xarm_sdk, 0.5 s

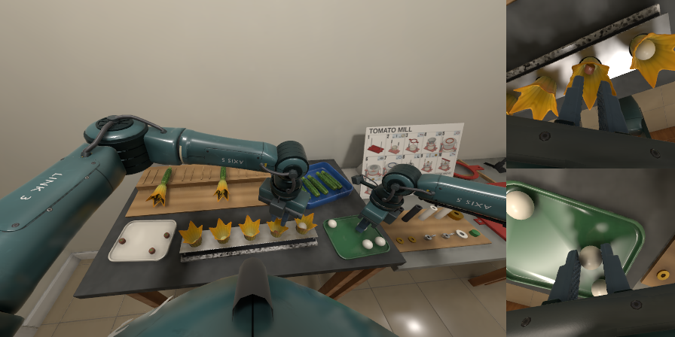R 391 -351 32, -1 1 -100, 64 -76 -1, 25. L 366 -72 111, 0 0 -100, -50 -87 0, 18. Base. Head 0 42. Camera 113 0 528, 74 0 -67, 0 -100 0
right.set_servo_cartesian([391.3, -350.7, 32.3, -179.4, -0.1, 40.1])
right.set_gripper_position(197)
left.set_servo_cartesian([366.1, -72.3, 111.4, -179.9, 0.4, -29.9])
left.set_gripper_position(137)
base.move(0.0, 0.0, 0.0)
head.move(-0.1, 42.1)

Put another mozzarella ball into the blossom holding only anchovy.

right.set_servo_cartesian([385.1, -280.4, 91.4, -179.4, -0.1, 40.1])
right.set_gripper_position(189)
left.set_servo_cartesian([358.5, -6.1, 132.1, -179.9, 0.3, -28.9])
left.set_gripper_position(175)
